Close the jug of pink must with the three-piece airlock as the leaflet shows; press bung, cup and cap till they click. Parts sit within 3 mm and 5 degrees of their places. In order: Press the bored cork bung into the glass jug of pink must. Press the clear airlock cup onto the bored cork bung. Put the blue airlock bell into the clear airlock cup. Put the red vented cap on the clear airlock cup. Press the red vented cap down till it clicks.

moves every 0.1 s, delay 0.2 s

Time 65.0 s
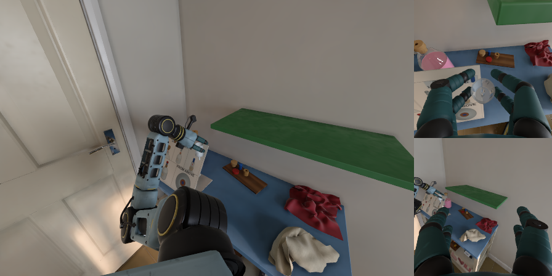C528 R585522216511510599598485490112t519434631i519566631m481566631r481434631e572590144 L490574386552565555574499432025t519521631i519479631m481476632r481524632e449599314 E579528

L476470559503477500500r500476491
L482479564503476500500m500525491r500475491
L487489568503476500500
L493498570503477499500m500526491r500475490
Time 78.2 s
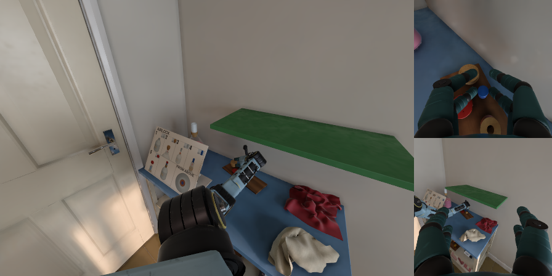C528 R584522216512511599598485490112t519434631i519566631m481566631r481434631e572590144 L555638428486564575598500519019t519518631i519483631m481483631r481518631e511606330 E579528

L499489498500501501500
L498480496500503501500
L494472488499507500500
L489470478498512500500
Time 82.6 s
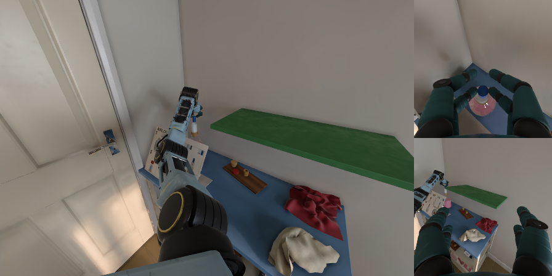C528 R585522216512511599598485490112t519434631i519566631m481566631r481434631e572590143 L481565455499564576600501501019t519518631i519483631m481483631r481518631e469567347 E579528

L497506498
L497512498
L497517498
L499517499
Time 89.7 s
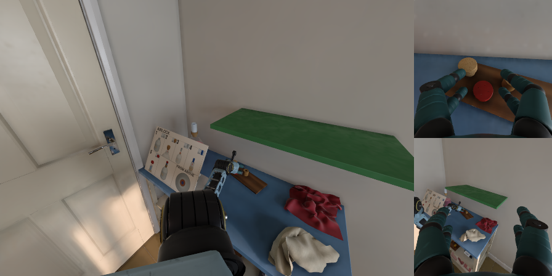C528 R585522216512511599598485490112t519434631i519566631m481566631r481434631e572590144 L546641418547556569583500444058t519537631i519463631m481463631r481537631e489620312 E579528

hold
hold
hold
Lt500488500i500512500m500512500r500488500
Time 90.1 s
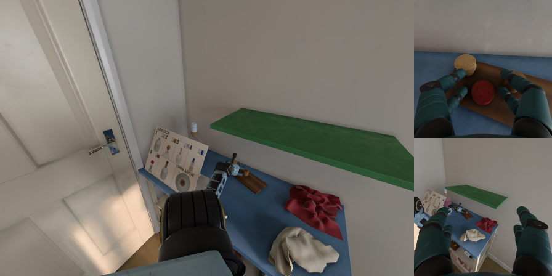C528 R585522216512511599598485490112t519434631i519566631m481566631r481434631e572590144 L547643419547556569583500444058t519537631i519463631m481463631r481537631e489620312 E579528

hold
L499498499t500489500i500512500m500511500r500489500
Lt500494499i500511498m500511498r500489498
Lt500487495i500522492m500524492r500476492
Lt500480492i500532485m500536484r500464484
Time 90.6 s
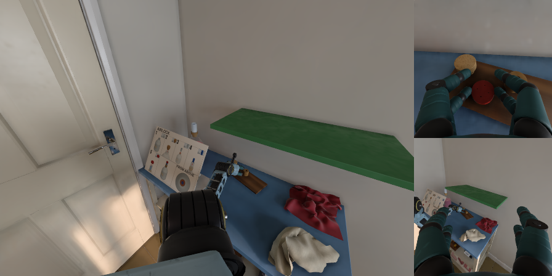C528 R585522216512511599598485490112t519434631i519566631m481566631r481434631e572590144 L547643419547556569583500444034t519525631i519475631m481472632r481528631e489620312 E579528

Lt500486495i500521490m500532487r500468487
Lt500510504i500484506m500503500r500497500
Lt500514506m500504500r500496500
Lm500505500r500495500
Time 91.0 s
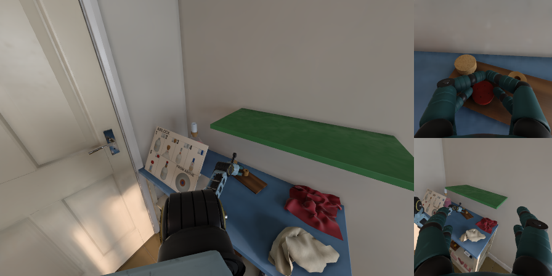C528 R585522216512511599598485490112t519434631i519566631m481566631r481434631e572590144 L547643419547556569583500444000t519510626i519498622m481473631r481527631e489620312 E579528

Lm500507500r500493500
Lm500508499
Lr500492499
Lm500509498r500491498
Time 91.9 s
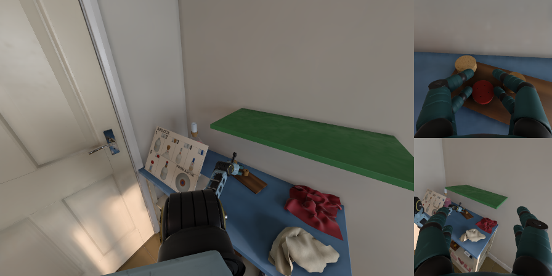C528 R585522216512511599598485490112t519434631i519566631m481566631r481434631e572590144 L547641419547556569583500444030t519523631i519477631m481472632r481527632e489620312 E579528

L481455459497510501500m500513496r500487496
L476455451497512501500m500514496r500486496e464498485
L474457446497514500500m500515496
L472459445498515500500r500485496
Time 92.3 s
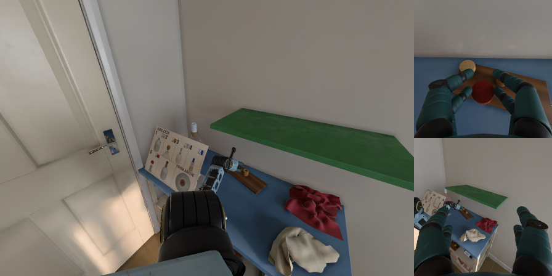C528 R585522216511511599598485490112t519434631i519566631m481566631r481434631e572590144 L542627410551558563578499437031t519524631i519477631m481473632r481527632e480620309 E579528

L470459445498515499500m500516496r500484496
L467459447498514499500m500517495r500484495
L465458449498513498500r500483495
L461456455498512498500m500518495
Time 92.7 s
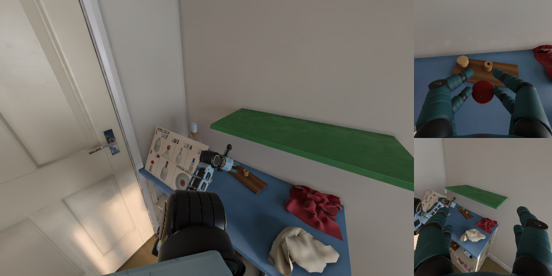C528 R585522216511511599598485490112t519434631i519566631m481566631r481434631e572590144 L533614392560559554568498426031t519524631i519477631m481473632r481527632e469619302 E579528

L458454462499510498500r500482495
L456454472m500519494r500481494
L454456484500503499500m500520494
L453458497501499499500r500480494
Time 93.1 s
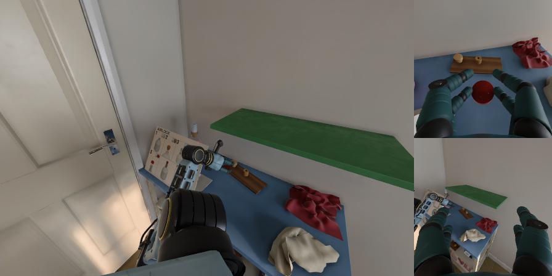C528 R585522216511510599598485490112t519434631i519566631m481566631r481434631e572590144 L521600378568558545558495419031t519524631i519477631m481473632r481527632e462616298 E579528

L451460511502495499500m500521494
L450463523504491499500m500521493r500479493
L450465534504488499500m500522493
L452468543505485499500m500523493r500478493
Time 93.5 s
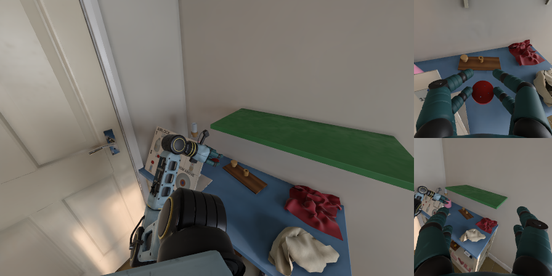C528 R585522216511510599598485490112t519434631i519566631m481566631r481434631e572590144 L506586377567557547559496420031t519524631i519477631m481473632r481527631e457612303 E579528

L455472551505482499500
L460476557504479500500m500524492r500477493
L466479561504477500500
L472482564503476500500m500525492r500476492e496477529
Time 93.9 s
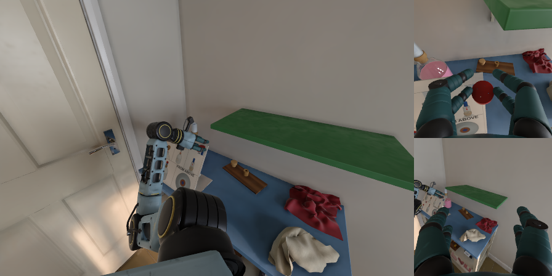C528 R585522216511510599598485490112t519434631i519566631m481566631r481434631e572590144 L491577391559554560571499430031t519524631i519477631m481473632r481527631e454605312 E579528

L478485567503475500500r500475492e499476530
L484488569502474500500m500526491e503475532
L489490570501473500500r500474492e508473535
L494492570500473500500m500527490r500474491e513470537
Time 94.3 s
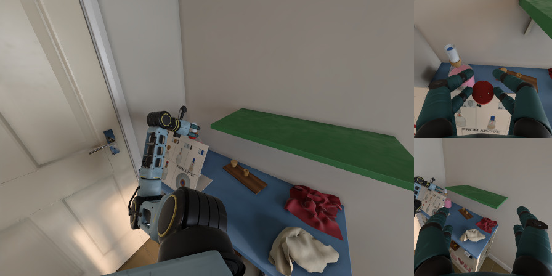C528 R585522216512510599598485490112t519434631i519566631m481566631r481434631e572590144 L482571413543553574587500450031t519524631i519477631m481473632r481527631e453597322 E579528

L498493570500473500500m500528490r500473491e518467539
L501495567499474501500e522465538
L503497562499476501500m500529490e524463536
L502502551499479501500m500503499r500497499
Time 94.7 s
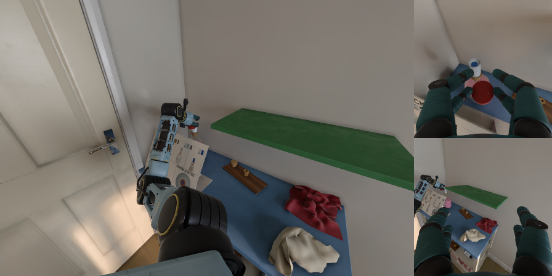C528 R585522216512510599598485490112t519434631i519566631m481566631r481434631e572590144 L479569436520554582597499477031t519524631i519477631m481475631r481524631e459587335 E579528

L502506537499484501500m500486505r500514505
L500508523500489501500m500484505r500516505
Lm500487504
L499502504
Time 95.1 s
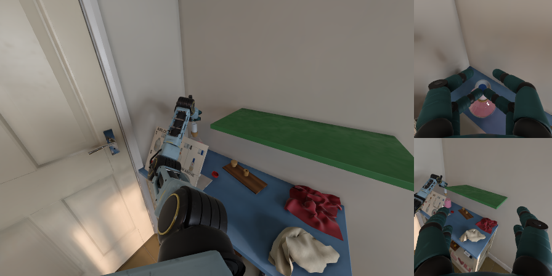C528 R585522216512511599598485490112t519434631i519566631m481566631r481434631e572590143 L480570452502556583600499498031t519524631i519477631m481487628r481514629e465578343 E579528

Lm500496501
Lr500502500
hold
hold
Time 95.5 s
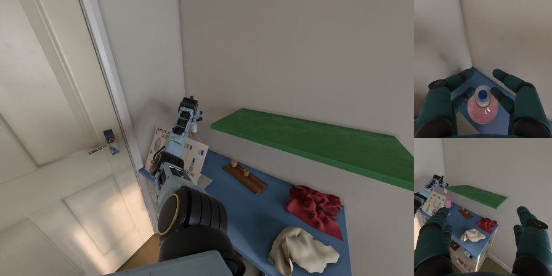C528 R585522216512511599598485490112t519434631i519566631m481566631r481434631e572590143 L480571454499556583600500502031t519524631i519477631m481477631r481522631e466577343 E579528

hold
hold
hold
hold
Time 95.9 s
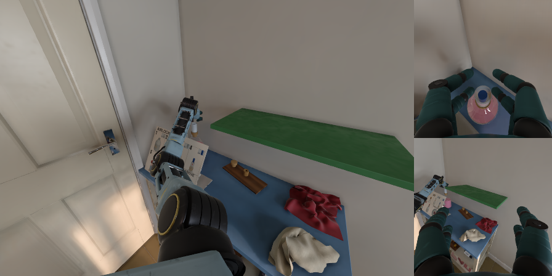C528 R585522216512511599598485490112t519434631i519566631m481566631r481434631e572590143 L480572454499556583600500502031t519524631i519477631m481477631r481524631e466577343 E579528

L500494496492500500500t500503500i500496500m500496500r500503500
L503489491485500500500t500513500i500486500m500486500r500513500
L509486482478500500500t500513500i500487500r500513500
L514486472476500500500
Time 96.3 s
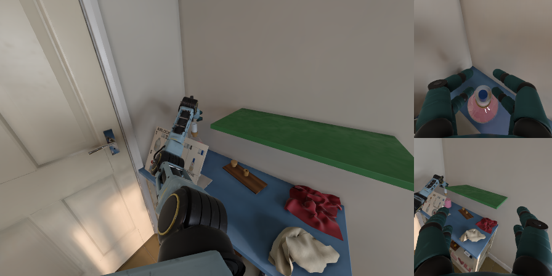C528 R585522216512511599598485490112t519434631i519566631m481566631r481434631e572590143 L480571454499561579600500502039t519528631i519472631m481472631r481527631e467575345 E579528

L519488462476500500500
L521490456477500500500
L520493457481500500500
L517496463485500500500
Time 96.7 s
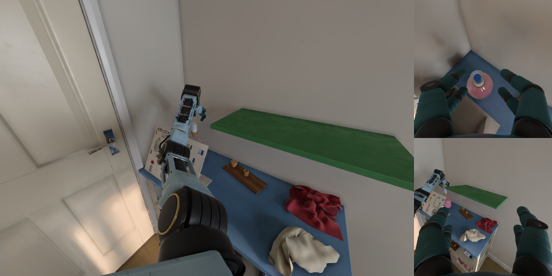C528 R585522216512511599598485490112t519434631i519566631m481566631r481434631e572590143 L485567443499579561600500501057t519537631i519463631m481463631r481537631e472567348 E579528

L511498476
L505499487
L501499495
hold
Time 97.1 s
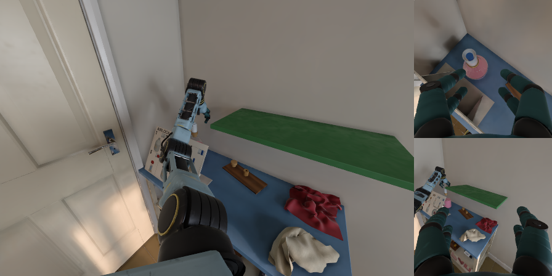C528 R585522216512511599598485490112t519434631i519566631m481566631r481434631e572590144 L490567434499586551600500501057t519537631i519463631m481463631r481537631e473567349 E579528

hold
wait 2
R499498498 L499497498e498495501
R499493499e500494500 L499493499e498491500
R499486498e500486500 L499485499e498484500
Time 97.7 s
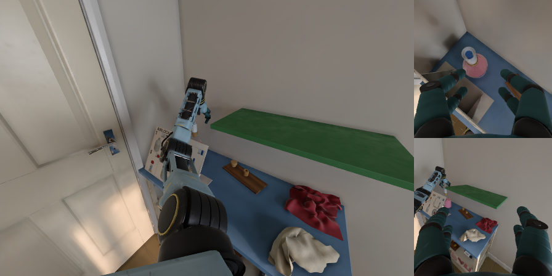C528 R585522216512511599598485490112t519434631i519566631m481566631r481434631e572590143 L490567434499587550600500501057t519537631i519463631m481463631r481537631e473566349 E579528

R499478498e500478500 L499477499e500477500
R499471498e502471500 L499470498e501471501
R499467499e503468500 L499467498e503469501
R499467499e503467500 L499467498e503469501
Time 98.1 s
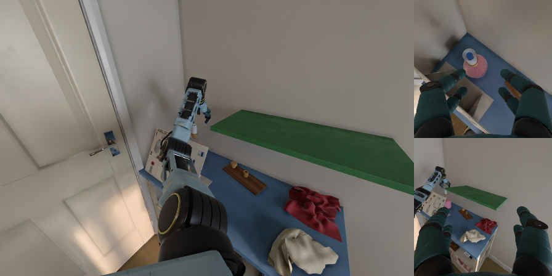C528 R585521216511511599598485490112t519434631i519566631m481566631r481434631e572588143 L490566434499587550600500501057t519537631i519463631m481463631r481537631e473565349 E579528

R499469499e501470501 L499469499e502470501
R499470498e501470501 L499469499e501469501
R499471498e500472501 L499470499e501470500
R499471498e500471500 L499469498e500470500
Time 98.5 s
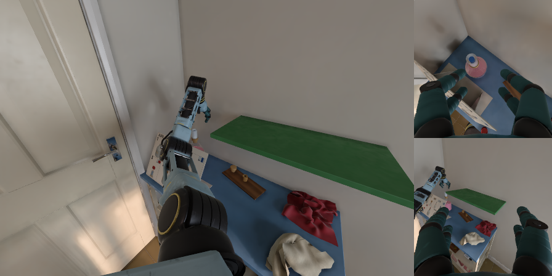C528 R585520216511511599598485490112t519434631i519566631m481566631r481434631e573587143 L490565434499587550600500501057t519537631i519463631m481463631r481537631e473564349 E579528

R499472498e499472500 L499471498e500471500
R499470499e500471500 L499470498e500470500
R499470499e500470500 L499470499e500469500
R499471499e500471500 L499471499e500470500
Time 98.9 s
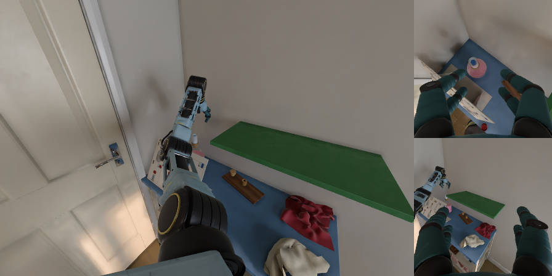C528 R585520216511511599598485490112t519434631i519566631m481566631r481434631e573587143 L490565433499587550600500501057t519537631i519463631m481463631r481537631e473564349 E579528

R499476498e497476500 L499475499e498473499
R499484498e497484500 L499482498e498480499
hold
hold
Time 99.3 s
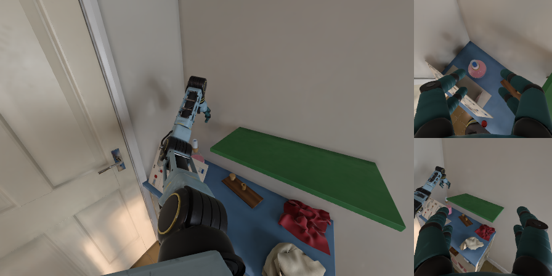C528 R585521216512511599598485490112t519434631i519566631m481566631r481434631e572588143 L490566434499587550600500501057t519537631i519463631m481463631r481537631e472565349 E579528

hold
L498509495500503500500
L495520489500507499500
R498499498 L491535481499512499500
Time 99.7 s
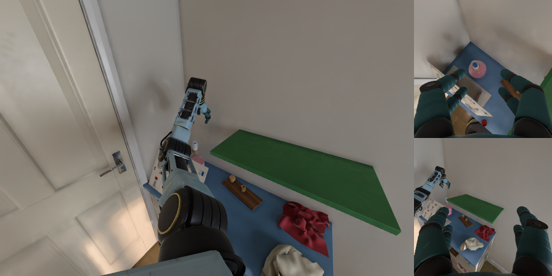C528 R585522216512511599598485490112t519434631i519566631m481566631r481434631e572590143 L490566433499587550600500501057t519537631i519463631m481463631r481537631e472566348 E579528

L489545473498516499500
L487552466497519500500e471544471
L488555461496521500500e472544466
L488555456495521501500e474541463
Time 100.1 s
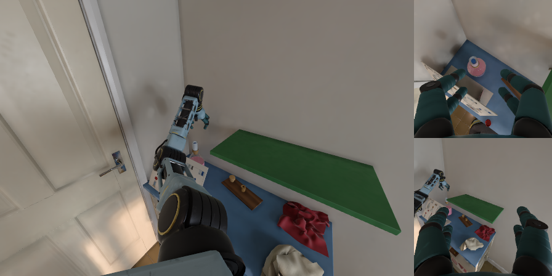C528 R585522216511511599598485490112t519434631i519566631m481566631r481434631e572590143 L488578428506587549599500488058t519537631i519463631m481463631r481537631e464579342 E579528

L488554453494521501500e477538461
L489552451493521502500
L490551450493521502500
L491550449493521502500
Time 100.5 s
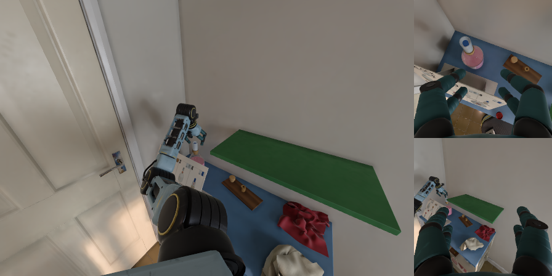C528 R585522216511511599598485490112t519434631i519566631m481566631r481434631e572590143 L485596414515589543594501466058t519537631i519463631m481463631r481537631e456592329 E579528

L493549448493521503500
L495548446493522503500
L498547445493522504500
L502545445493522504500e488512457
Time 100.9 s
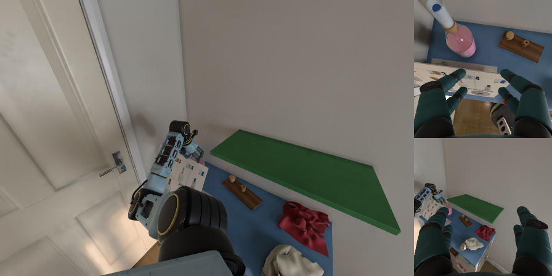C528 R585522216511511599598485490112t519434631i519566631m481566631r481434631e572590144 L482612398521592533584501445058t519537631i519463631m481463631r481537631e451601315 E579528

L505544446493523506500
L509542448493523507500
L512540450493523508500
L515538453493522508500
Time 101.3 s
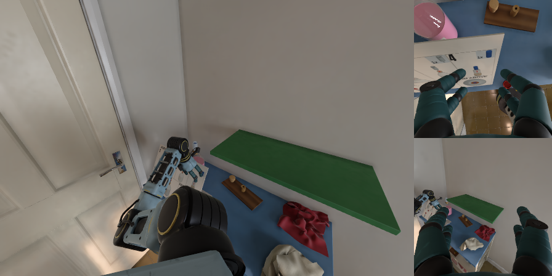C528 R585522216512511599598485490112t519434631i519566631m481566631r481434631e572590144 L483627381522595521568501426058t519537631i519463631m481463631r481537631e448605301 E579528

L517538456493522509500
L518538460494522509500
L519539463494522509500
L520540467495522510500
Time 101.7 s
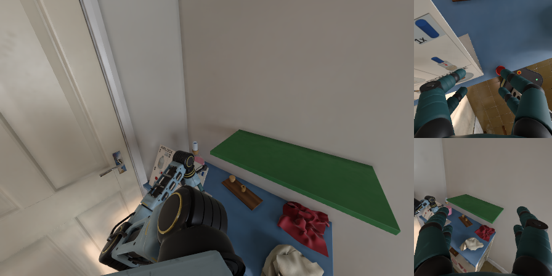C528 R585522216512511599598485490112t519434631i519566631m481566631r481434631e572590144 L488640366516598510547501412058t519537631i519463631m481463631r481537631e446605294 E579528

L520543471496522510500
L520546475497522510500
L518549479497520509500
L515547485498516507500
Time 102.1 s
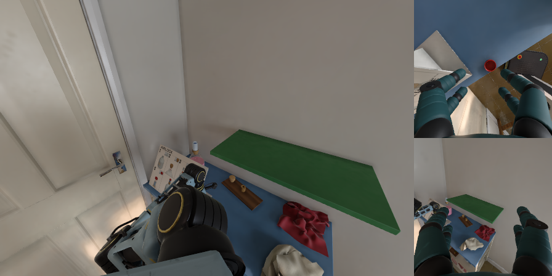C528 R585522216512511599598485490112t519434631i519566631m481566631r481434631e572590144 L495654355506600502524501403058t519537631i519463631m481463631r481537631e446605293 E579528

L510541490499511505500
L505527494
L502513497500503501500
hold
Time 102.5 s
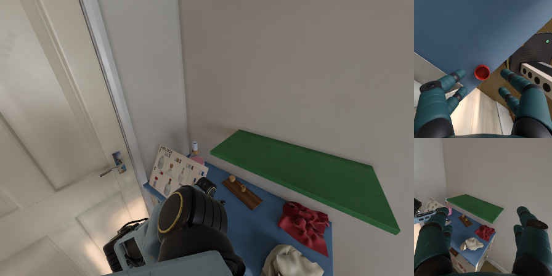C528 R585522216512511599598485490112t519434631i519566631m481566631r481434631e572590144 L499669350497600499507499400058t519537631i519463631m481463631r481537631e448607295 E579528

hold
L499500500
hold
L499505501
L500514502
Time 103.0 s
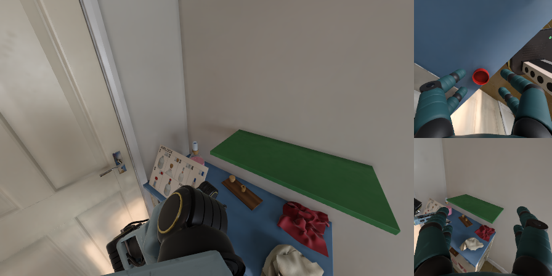C528 R585522216512511599598485490112t519434631i519566631m481566631r481434631e572590144 L500671350497600499505500400058t519537631i519463631m481463631r481537631e449607296 E579528

L500522503
L500528503
L500527502
L500523501
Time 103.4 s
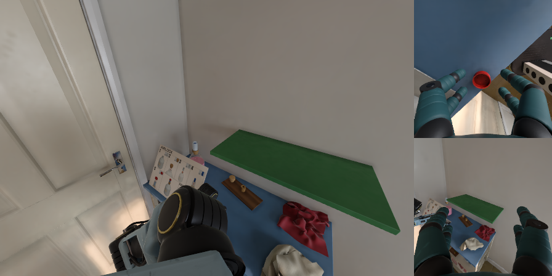C528 R585522216512511599598485490112t519434631i519566631m481566631r481434631e572590144 L500677351496600499505499400058t519537631i519463631m481463631r481537631e450609296 E579528

L500516500
hold
hold
hold
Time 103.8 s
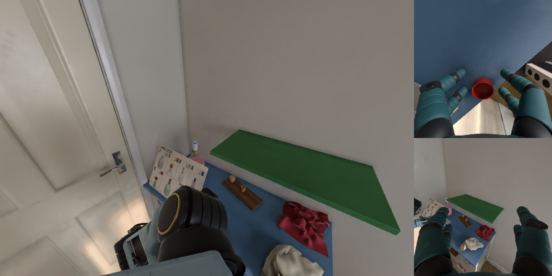C528 R585522216512511599598485490112t519434631i519566631m481566631r481434631e572590144 L500683351497600499505499400058t519537631i519463631m481463631r481537631e452610296 E579528

L499500499
hold
Lt500494500i500506500m500506500r500494500
Lt500488500i500512500m500512500r500488500
L499499500t500488500i500512500m500512500r500488500
Lt500496499i500506499m500506499r500494499
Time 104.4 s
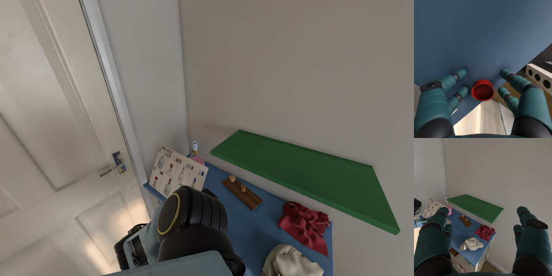C528 R585522216512511599598485490112t519434631i519566631m481566631r481434631e572590144 L500684351497600499505500400047t519532631i519468631m481468631r481532631e452610296 E579528

Lt500489497i500518495m500518495r500482495
Lt500481493i500529488m500531488r500469488
Lt500478491i500533484m500537483r500463483
Lt500489495i500517492m500532486r500468486
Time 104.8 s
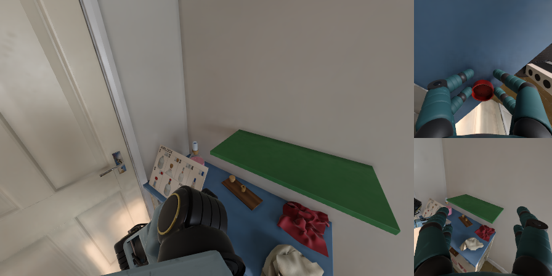C528 R585522216512511599598485490112t519434631i519566631m481566631r481434631e572590144 L500684351497600499505500400013t519517628i519487627m481473631r481526631e452610296 E579528

Lt500514506i500479509m500503501r500497501
Lm500504501
Lr500496500
Lm500506499r500494499
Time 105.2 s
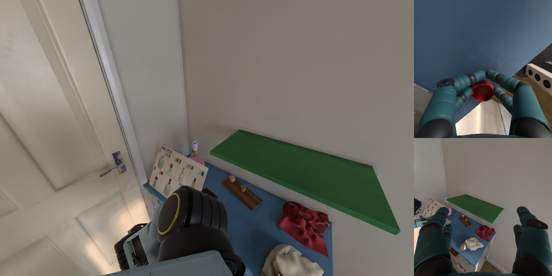C528 R585522216512511599598485490112t519434631i519566631m481566631r481434631e572590144 L500684351497600499505500400017t519519630i519486629m481472632r481528632e452610296 E579528

Lm500507499r500493499
Lm500508499r500492499
Lm500509498r500491499
hold
Lm500510498r500490498
Lr500489498
Lm500511497r500489497
Lm500512497r500488497
Lr500487497
Lm500513497
Lm500513496r500486496
Lm500514496
Lm500515496r500485496
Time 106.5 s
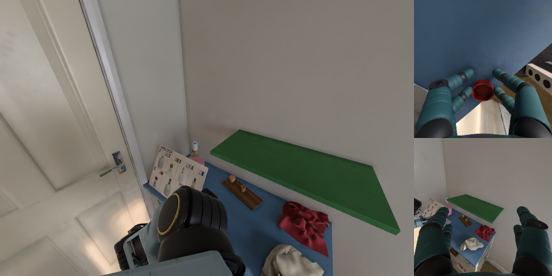C528 R585522216512511599598485490112t519434631i519566631m481566631r481434631e572590144 L500684351497600499505500400030t519523631i519477631m481473632r481527632e452610296 E579528

L501496501m500515496
L504488504501500499500m500516495r500484495
L509481505501501494500
L516479505501503488500m500517495r500483495
L521481502500505482500r500483495
L524485500500506479500m500518495r500482495e495498492
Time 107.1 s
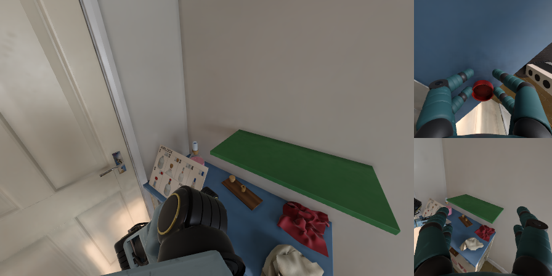C528 R585522216512511599598485490112t519434631i519566631m481566631r481434631e572590144 L502680352500600500505500400030t519523631i519477631m481473631r481527632e452610296 E579528

L525488499500507477500m500519494r500482494
L526490499500507476500r500481494
L527491498499507476500m500520494
L529492498499507476500r500480494
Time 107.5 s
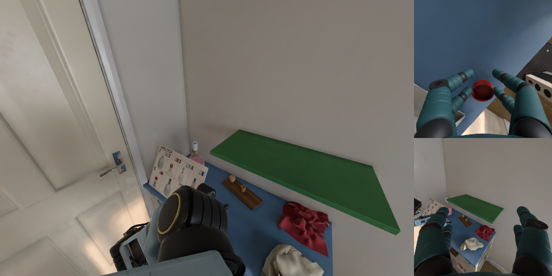C528 R585522216511510599598485490112t519434631i519566631m481566631r481434631e572590144 L510675353522598499498500400030t519523631i519477631m481473631r481526631e451609294 E579528

L531493498498507476500m500521494
L533494497498507476500m500521493r500479493
L534495496497507476500m500522493
L536496495497506476500r500478493
